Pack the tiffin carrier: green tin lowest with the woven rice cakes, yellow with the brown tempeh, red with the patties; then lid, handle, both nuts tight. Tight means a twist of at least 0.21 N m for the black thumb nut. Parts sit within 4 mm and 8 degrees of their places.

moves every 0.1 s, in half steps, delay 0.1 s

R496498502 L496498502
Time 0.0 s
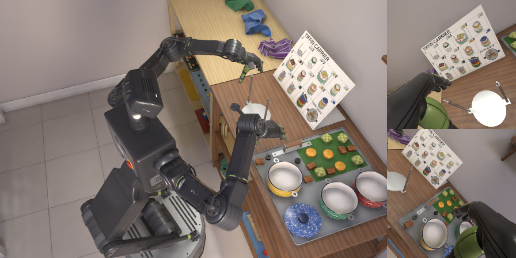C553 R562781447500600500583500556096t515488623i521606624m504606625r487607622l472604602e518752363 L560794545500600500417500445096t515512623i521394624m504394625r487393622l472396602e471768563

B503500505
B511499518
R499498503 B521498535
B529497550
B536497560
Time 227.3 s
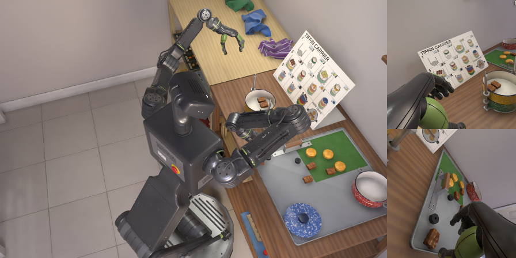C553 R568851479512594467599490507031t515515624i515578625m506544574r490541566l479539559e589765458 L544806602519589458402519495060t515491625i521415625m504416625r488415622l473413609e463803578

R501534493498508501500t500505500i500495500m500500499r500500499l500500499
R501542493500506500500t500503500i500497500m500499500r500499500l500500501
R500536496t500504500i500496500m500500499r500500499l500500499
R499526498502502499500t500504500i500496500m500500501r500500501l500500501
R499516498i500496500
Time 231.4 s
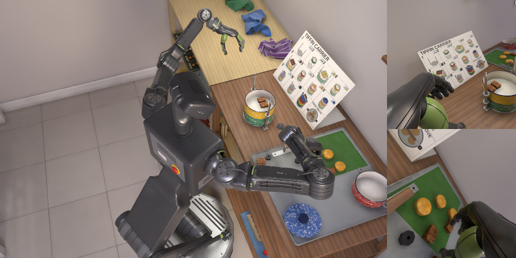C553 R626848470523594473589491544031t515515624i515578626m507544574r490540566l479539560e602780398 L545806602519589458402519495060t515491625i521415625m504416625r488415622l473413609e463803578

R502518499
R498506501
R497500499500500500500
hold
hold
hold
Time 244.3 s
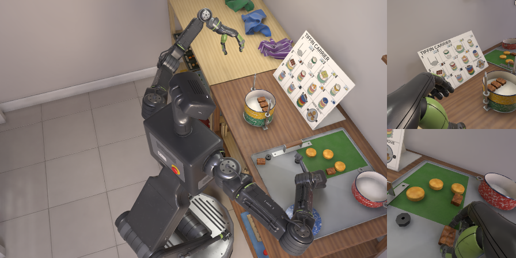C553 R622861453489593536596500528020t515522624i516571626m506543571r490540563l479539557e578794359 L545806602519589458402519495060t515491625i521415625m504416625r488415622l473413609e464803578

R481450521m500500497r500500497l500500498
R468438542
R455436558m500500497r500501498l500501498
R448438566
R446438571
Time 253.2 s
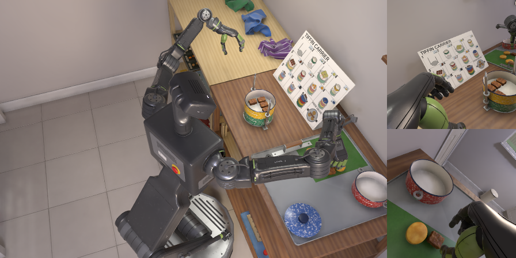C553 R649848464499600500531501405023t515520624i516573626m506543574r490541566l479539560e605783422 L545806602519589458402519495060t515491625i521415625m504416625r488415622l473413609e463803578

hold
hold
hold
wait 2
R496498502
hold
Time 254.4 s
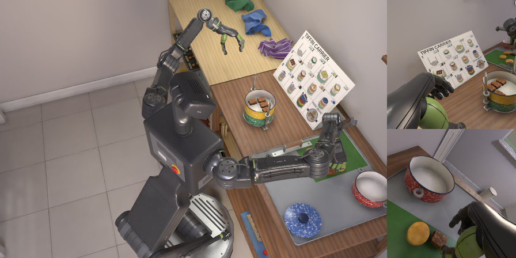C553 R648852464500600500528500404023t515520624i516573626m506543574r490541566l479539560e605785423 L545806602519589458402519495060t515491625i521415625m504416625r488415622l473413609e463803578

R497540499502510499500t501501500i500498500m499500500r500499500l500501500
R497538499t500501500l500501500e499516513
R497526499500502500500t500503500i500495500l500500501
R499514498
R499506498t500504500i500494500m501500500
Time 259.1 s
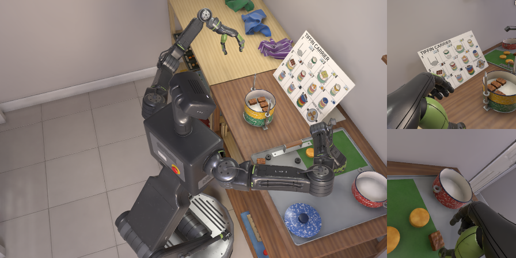C553 R645849460500600500581500442031t515516625i516579626m506544574r490540566l479539559e603781403 L545806602519589458402519495060t515491625i521415625m504416625r488415622l473413609e463803578

R497496499500462500500
R497496499501462502500
R499498498503464501500
R499500498502464499500e490502467
R497502499502464499500
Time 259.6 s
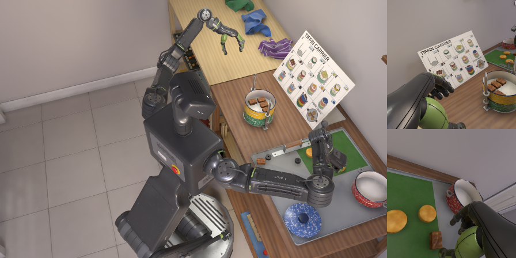C553 R645849460500600500597500477031t515516625i516579626m506544574r490540566l479539559e601782393 L545806602519589458402519495060t515491625i521415625m504416625r488415622l473413609e463803578

R498502501502464499500
R499502498500464500500
R499502498501464502500
R497500499503466501500
R497500499502470499500
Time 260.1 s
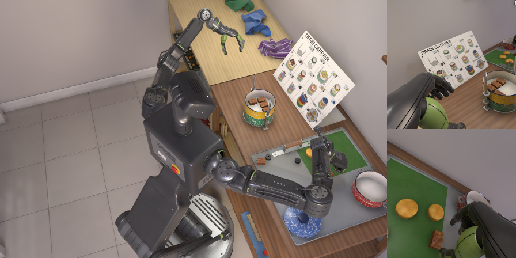C553 R645850460500600500600500507031t515516625i516579626m506544574r490540566l479539559e598783386 L545806602519589458402519495060t515491625i521415625m504416625r488415622l473413609e463803578

R498500501500478500500
R498500501500486500500
hold
hold
hold
R499508498
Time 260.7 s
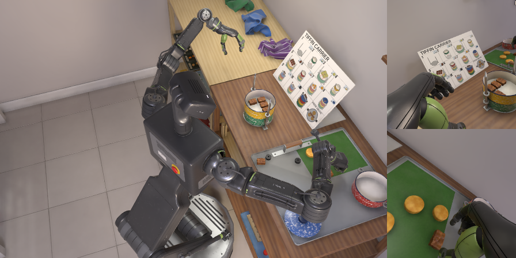C553 R645850461500600500598500522031t515516625i516579626m506544574r490540566l479539559e596785382 L545806602519589458402519495060t515491625i521415625m504416625r488415622l473413609e463803578

R499522498t500502500
R500534500t500507499i500495499m500500499r500500499e506500513
R500540500t500502500i500497500m500499500r499500500
R499532498t500505500i500496500m500500499
R499522498i500497500m500500501r500500501
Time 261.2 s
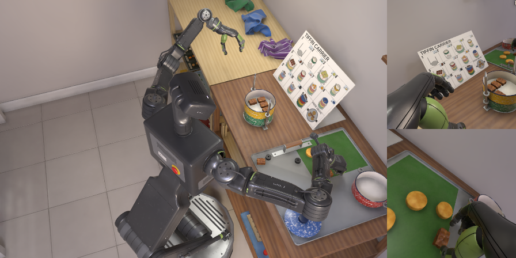C553 R645857461500600500598500522025t515520624i516575625m507544574r490540565l479539559e597786384 L545806602519589458402519495060t515491625i521415625m504416625r488415622l473413609e464803578

R499514498t500504500i500495500
R497508499t500504500
Rt500501500i499500500
Rt500505499i500496499m500500498r500500499l500500499
Rt500506499i500493499m500500497r500500497l500500497
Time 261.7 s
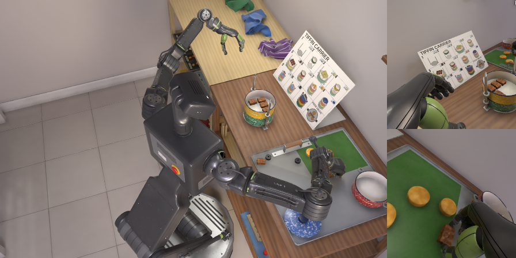C553 R645861460500600500598500522021t515522625i515573625m507544575r490540566l479539559e598787385 L545806602519589458402519495060t515491625i521415625m504416625r488415622l473413609e464803578

Rt500507499i501492499m500500497
R498496501m500500497r500500497
R496482502t501507499m500500497r500500497l501501498
R494466507m500500497r500500497l501501498
R481454526m500500497r500500497l501501498
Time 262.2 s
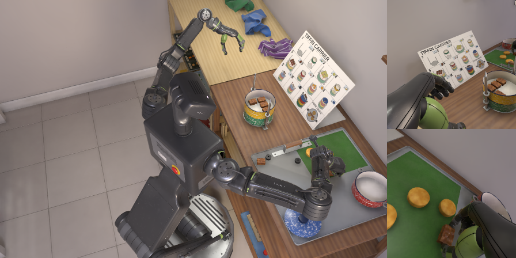C553 R645858461500600500598500522020t515523624i515572625m507544569r490540561l479540555e598786384 L545806602519589458402519495060t515491625i521415625m504416625r488415622l473413609e464803578

R464448548m500500497r500500497l500500498
R452448566500498500500
R446452573m500500497r500501498l500501498
R444452578
R443454581500498500500
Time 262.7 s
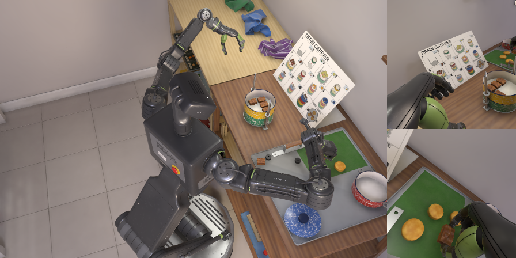C553 R634846476500600500597500523020t515523625i515572625m507544565r490540558l479541552e600782392 L545806602519589458402519495060t515491625i521415625m504416625r488415622l473413609e464803578

R446456582t500507499m500501500r499502499
R449458583500498500500e508466586
R452460586e504466590
R455462589500498500500e499472594
R456466591e493478596
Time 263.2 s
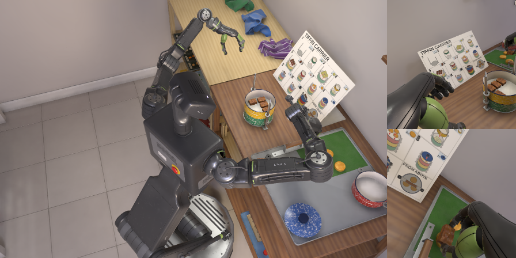C553 R619835502500600500597500524020t515523625i515572625m507545565r490542557l479541552e603772419 L545806602519589458402519495060t515491625i521415625m504416625r488415622l473413609e463803578

R459470592500498500500e488482594
R458472590e482486595
R454474591502498499500e475486594
R446480586502498499500
R437484581502498499500
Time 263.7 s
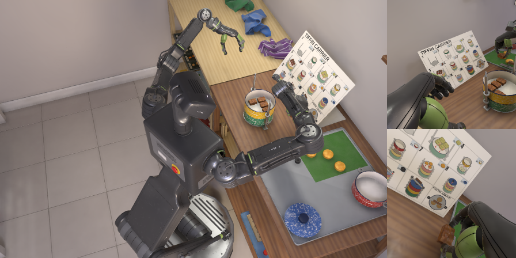C553 R608829524500600500597500526020t515523625i515572625m507545565r490542557l479541552e599769439 L544806602519589458402519495060t515491625i521415625m504416625r488415622l473413609e463803578

R427492573
R420498563500498500500
R412504553e456498571
R408508544502498499500e456498565
R414510537e459504557
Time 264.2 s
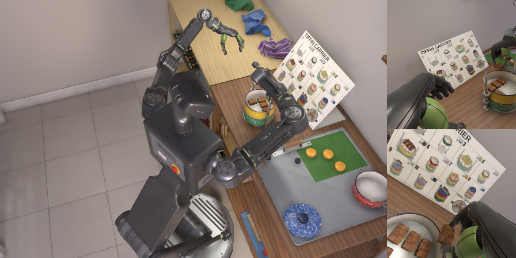C553 R586829542500600500596500527020t515523625i515572625m507545565r490542557l479541552e589768460 L544806602519589458402519495060t515491625i521415625m504416625r488415622l473413609e463803578

R426510530502498499500e461508551
R443508520500498500500
R465502511
R484500503
hold
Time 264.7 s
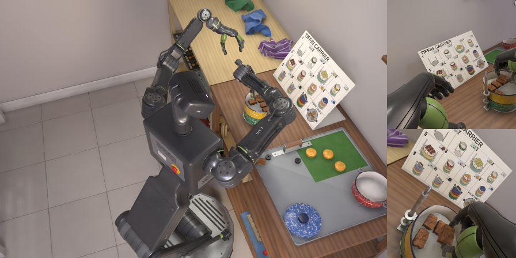C553 R570831549500600500596500528020t515523625i515572625m507545565r490542557l479541552e580769472 L544806602519589458402519495060t515491625i521415625m504416625r488415622l473413609e463803578

R501498497
hold
hold
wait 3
R502496495
hold
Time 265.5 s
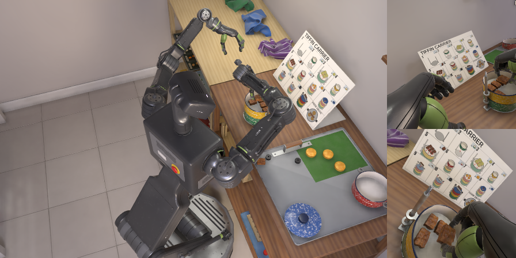C553 R570831549500600500596500528020t515523625i515572625m507545565r490542557l479541552e580769472 L544806602519589458402519495060t515491625i521415625m504416625r488415622l473413609e463803578

R500498496
hold
hold
R496512495
R492528492
R492536492
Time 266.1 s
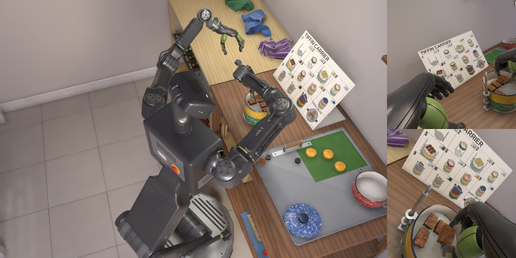C553 R570832548500600500596500528020t515523625i515572625m507545565r490542557l479541552e580770472 L544806602519589458402519495060t515491625i521415625m504416625r488415622l473413609e463803578

R492538492
R492532492
R495524493t500505499i501495499
R498514496t500502500i500498500
R499506498t500499500i500501500
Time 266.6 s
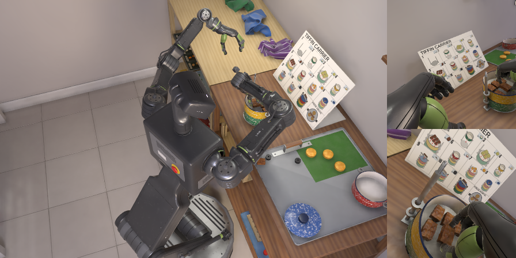C553 R568841547500600500596500528020t515523625i515572625m507545565r490542557l479541552e581775473 L544806602519589458402519495060t515491625i521415625m504416625r488415622l473413609e463803578

Rt500497500i500503500
Rt500496500i500504500
hold
Rt500497500i500501500m500499504r500500502l500499502
R500496496t500499500m500499506r500500504l500499504
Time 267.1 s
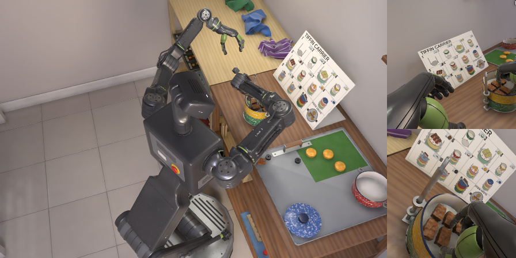C553 R568842547500600500596500528027t515519625i515576626m507545565r490542557l479541552e581775474 L544806602519589458402519495060t515491625i521415625m504416625r488415622l473413609e463803578

R501482497i500499500m500499507r500499503l500499503e497488499
R501466497t500497500i500502500m500500505r500499502l501498503e495478498
R506444499m500500503r500500502l501498503
R506434493498502501500m500500502r500500502
R486446462493506499500r500500502
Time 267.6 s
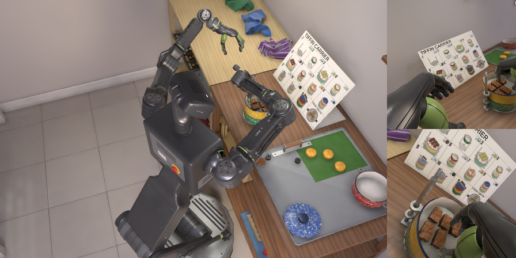C553 R569834548500600500596500528030t515516625i515577626m507544573r490542562l479538557e581770472 L544806602519589458402519495060t515491625i521415625m504416625r488415622l473413609e463803578

R463468429488510498500r500500502l500500501
R452484409487514499500r500500502e503474486
R456492403487514499500l500501501e503476486
R470502400484514498500r500499501e503472481
R486512397484516498500r500499501e504470474
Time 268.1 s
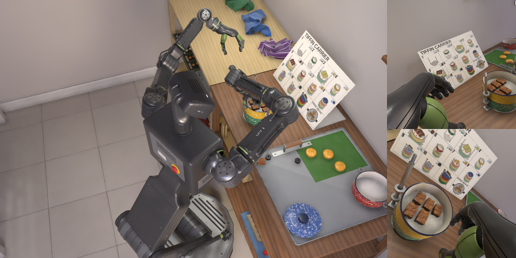C553 R561828530500600491598501519030t515515625i515578626m507544574r490541565l479538559e582764468 L544806602519589458402519495060t515491625i521415625m504416625r488415622l473413609e463803578

R506522397484516498500e517484469
R519530398485514500500e528502464
R526536399485514500500r500500501e530508463
R526538404485514500500e515486465
R525538406484514498500e503468471
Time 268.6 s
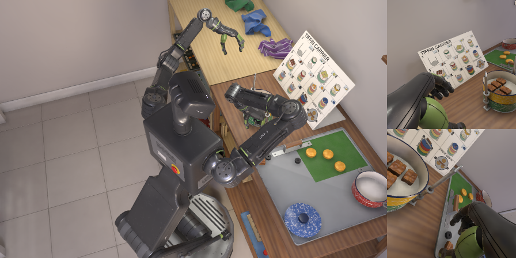C553 R563835503500598478600502506030t515515625i515578626m507544574r490540566l479539559e587760459 L544806602519589458402519495060t515491625i521415625m504416625r488415622l473413609e463803578

R525538406486514497500e506482473
R522544419488512498500e518508477
R518546436491510499500
R511540460494506501500
R506530482
